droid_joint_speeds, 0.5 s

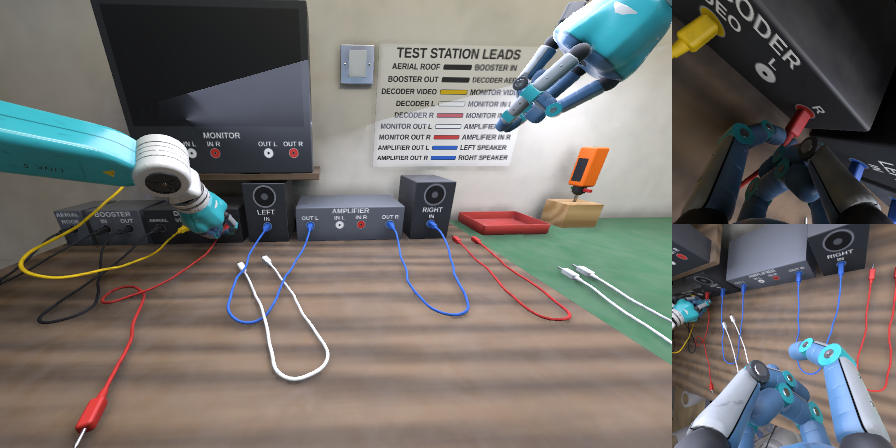R joints 89 84 -74 119 -83 48 14, 492 -228 1084, 48 45 -75, -55 -52 -66, 0, tips 0 18 96, 15 0 123, 0 -16 69, -15 0 123. L joints 71 51 -80 85 -135 53 70, 647 263 862, 64 3 -77, 76 4 64, 0, tips 0 -17 96, 7 0 119, 0 16 69, -7 0 119. Torso joints 426. Base. Head 0 20. Camera 170 0 1060, 94 0 -34, 0 -100 0

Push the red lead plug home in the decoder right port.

[0.00, 0.00, 0.00, 0.00, 0.00, 0.00, 0.00, 1.00, 0.000, 0.000, 0.000, 0.000, 0.000, 0.000, 0.000, 0.000, 0.000, 0.000, 0.000, 0.000, 0.00, 0.00, 0.00, 0.01, 0.00, 0.00, 0.00, 1.00, 0.000, 0.000, 0.000, 0.056, 0.000, 0.022, 0.000, 0.000, 0.000, -0.056, 0.000, 0.022, 0.000, 0.000, 0.000, 0.000, 0.00, 0.00]
